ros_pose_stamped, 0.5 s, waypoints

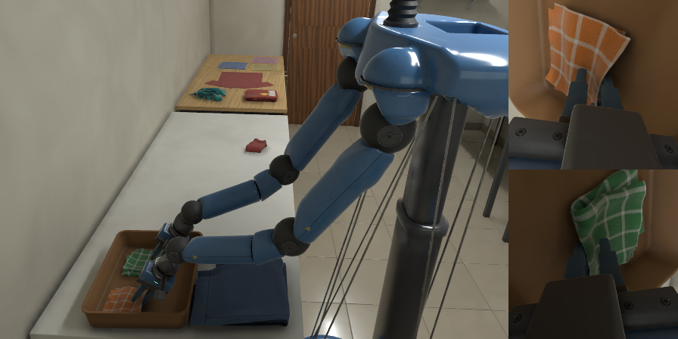R 690 -48 33, 57 0 -82, 82 0 57, 18. L 694 145 33, 57 0 -82, -82 -1 -57, 18. Base. Camera 322 1078 950, 4 -89 -45, -100 -5 2
right_pose: {position: {x: 0.6904, y: -0.0483, z: 0.0325}, orientation: {x: 0.676, y: 0.674, z: 0.212, w: 0.210}}
right_gripper: {position: 0.0176}
left_pose: {position: {x: 0.6936, y: 0.1446, z: 0.0333}, orientation: {x: -0.677, y: 0.671, z: -0.213, w: 0.212}}
left_gripper: {position: 0.0177}
base: {forward: 0.0000, left: 0.0000, turn_left: 0.000}

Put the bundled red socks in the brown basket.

right_pose: {position: {x: 0.6648, y: -0.0489, z: 0.0519}, orientation: {x: 0.674, y: 0.674, z: 0.214, w: 0.213}}
right_gripper: {position: 0.0256}
left_pose: {position: {x: 0.6675, y: 0.1439, z: 0.0526}, orientation: {x: -0.677, y: 0.671, z: -0.214, w: 0.213}}
left_gripper: {position: 0.0277}
base: {forward: -0.0001, left: -0.0001, turn_left: 0.000}
